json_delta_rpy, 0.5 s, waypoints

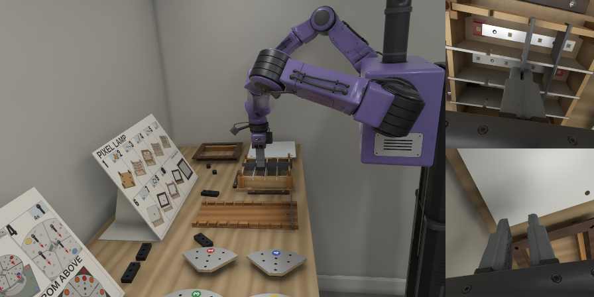R 531 -341 131, 0 0 -100, 0 100 0, 23. L 456 -46 67, 0 0 -100, 17 -99 0, 2. Base. Camera 169 1060 531, 34 -88 -33, -94 -33 -8

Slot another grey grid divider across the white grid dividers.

{"right": {"position": {"x": -0.3, "y": 0.2, "z": 0.2}}, "left": {"position": {"x": 0.2, "y": -0.1, "z": -6.2}, "grip": 0.00}, "base": {"forward": 0.1, "left": 0.0, "turn_left": 0.0}}
